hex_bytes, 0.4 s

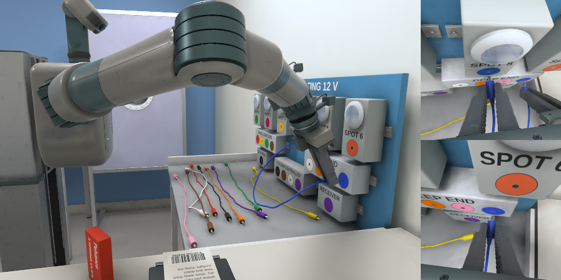R 322 241 739, 48 86 17, 20 9 -98, 14. L 300 146 857, 53 84 -12, 19 -26 -95, 14. Base. Camera 388, 0 18 98, 100 0 0

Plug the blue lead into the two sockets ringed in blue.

8E07FF8907F78AA808FF08E47FC8917F08AC7EEFF87FC7FF7FE
